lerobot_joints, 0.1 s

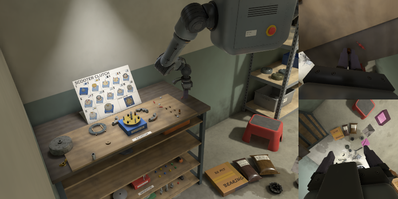R joints -46 124 18 98 -55 18 123, 454 -487 362, 0 0 -100, 0 -100 0, 94. L joints 29 21 -54 69 -66 -51 9, 423 142 43, 0 0 -100, 99 -16 0, 11. Torso joints 650. Base. Camera -985 657 899, 85 -15 -50, -21 -98 -7
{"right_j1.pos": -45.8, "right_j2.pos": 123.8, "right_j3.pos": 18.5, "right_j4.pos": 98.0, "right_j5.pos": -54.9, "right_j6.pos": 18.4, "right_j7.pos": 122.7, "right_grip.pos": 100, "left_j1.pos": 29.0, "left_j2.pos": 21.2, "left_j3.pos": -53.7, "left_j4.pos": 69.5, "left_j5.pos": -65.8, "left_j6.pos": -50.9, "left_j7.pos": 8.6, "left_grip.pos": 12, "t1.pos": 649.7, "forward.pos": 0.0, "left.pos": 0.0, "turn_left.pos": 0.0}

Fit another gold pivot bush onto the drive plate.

{"right_j1.pos": -45.8, "right_j2.pos": 123.8, "right_j3.pos": 18.5, "right_j4.pos": 98.0, "right_j5.pos": -54.9, "right_j6.pos": 18.4, "right_j7.pos": 122.7, "right_grip.pos": 100, "left_j1.pos": 24.8, "left_j2.pos": 29.1, "left_j3.pos": -51.3, "left_j4.pos": 79.6, "left_j5.pos": -69.7, "left_j6.pos": -49.9, "left_j7.pos": 11.9, "left_grip.pos": 0, "t1.pos": 649.6, "forward.pos": 0.0, "left.pos": 0.0, "turn_left.pos": 0.0}
